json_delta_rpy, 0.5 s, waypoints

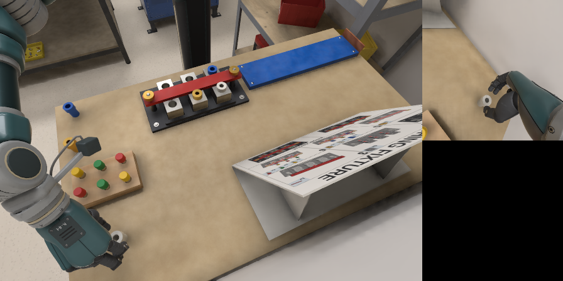R 660 -431 911, 0 0 -100, 94 34 0, 36, tips 15 21 124, 24 72 125, 7 73 125, -10 41 66, -21 40 59. Base. Camera 757 -259 1386, -43 17 -89, 37 93 0

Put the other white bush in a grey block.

{"arm": {"position": {"x": -0.9, "y": -0.1, "z": -17.4}, "rotation": {"roll": -0.1, "pitch": -0.1, "yaw": -0.2}, "thumb": {"thumb_x": 0.1, "thumb_y": 1.0, "thumb_z": 0.0}, "index": {"index_x": 0.0, "index_y": -1.0, "index_z": 0.0}, "middle": {"middle_x": 0.0, "middle_y": -0.8, "middle_z": 0.0}, "little": {"little_x": 0.3, "little_y": 0.0, "little_z": 0.1}}, "base": {"forward": 0.1, "left": 0.0, "turn_left": 0.0}}
